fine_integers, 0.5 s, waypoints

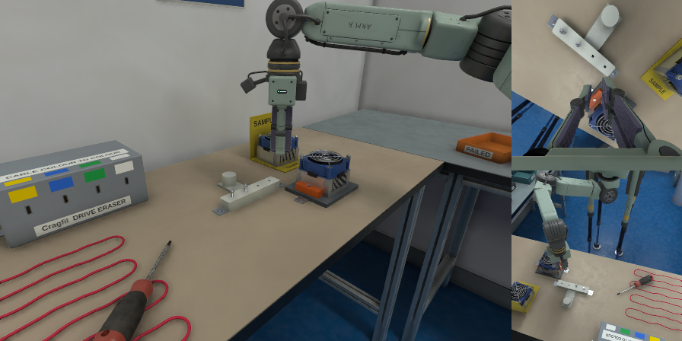R 757 -39 920, 0 0 -100, 69 -72 0, 18. Base. Camera 314 400 1128, 71 -59 -40, -64 -77 1
75722,-3887,92035,29157,11662,-4,1772,0,0,0

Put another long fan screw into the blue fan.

77376,3192,88659,31375,1684,-19,1774,-6,0,1
